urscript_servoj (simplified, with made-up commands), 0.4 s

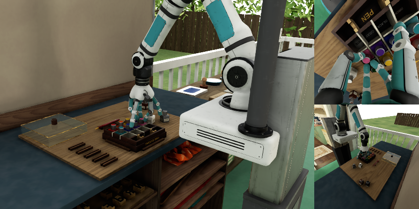R joints 0 25 122 -2 32 3, 498 -5 83, 1 -2 -100, 100 -2 1, 21, tips 0 -20 147, 96 -31 143, 11 14 147, -11 15 147, -90 -29 144. Torso joints 784. Base. Camera -302 942 560, 57 -76 -32, -79 -61 4
servoj([0.0041, 0.4332, 2.1372, -0.0334, 0.5635, 0.0460])
rq_move(221)
set_thumb([0.000, -0.020, 0.147])
set_index([0.096, -0.031, 0.143])
set_middle([0.011, 0.014, 0.147])
set_ring([-0.011, 0.015, 0.147])
set_little([-0.090, -0.029, 0.144])
set_torso([0.784])
set_base([0.000, 0.000, 0.0000])

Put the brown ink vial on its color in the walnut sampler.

servoj([0.1055, 0.4653, 2.0053, -0.0275, 0.6624, -0.0660])
rq_move(202)
set_thumb([0.000, -0.024, 0.147])
set_index([0.109, -0.035, 0.133])
set_middle([0.015, 0.019, 0.147])
set_ring([-0.015, 0.020, 0.147])
set_little([-0.105, -0.034, 0.135])
